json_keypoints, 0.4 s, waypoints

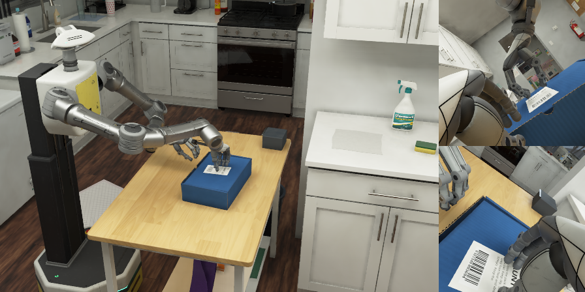R 745 -21 115, 1 3 -100, 20 98 4, 33, tips 14 26 134, 25 75 136, 6 75 135, -12 75 132. L 600 54 106, 65 -10 -76, -75 12 -66, 19, tips 16 -33 134, 24 -67 135, 6 -68 135, -12 -68 131. Base. Camera 1169 -2017 1245, -19 87 -45, 98 21 0
{"right": {"points": [744.1, -25.1, 235.1, 739.8, -46.9, 114.2, 750.3, 5.0, 116.1], "thumb": [14.5, 25.5, 134.1], "index": [24.6, 74.6, 135.8], "middle": [6.4, 74.9, 135.1], "ring": [-11.6, 75.1, 131.6]}, "left": {"points": [522.6, 65.8, 196.8, 586.0, 56.0, 93.5, 614.7, 51.4, 118.8], "thumb": [15.7, -32.8, 133.6], "index": [24.5, -67.4, 135.2], "middle": [6.2, -67.5, 134.9], "ring": [-11.7, -68.4, 131.2]}, "base": [0.0, 0.0, 0.000]}

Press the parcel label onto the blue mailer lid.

{"right": {"points": [739.0, -24.2, 219.0, 734.6, -45.3, 98.2, 744.8, 5.7, 100.1], "thumb": [14.6, 25.9, 134.0], "index": [24.6, 74.5, 135.8], "middle": [6.4, 74.7, 135.9]}, "left": {"points": [527.4, 76.0, 168.7, 586.0, 66.6, 62.6, 615.9, 61.6, 86.6], "thumb": [15.6, -32.5, 133.7], "index": [24.5, -67.5, 135.2], "middle": [6.2, -67.6, 134.9], "ring": [-11.7, -68.4, 131.1]}, "base": [0.0, 0.1, 0.000]}
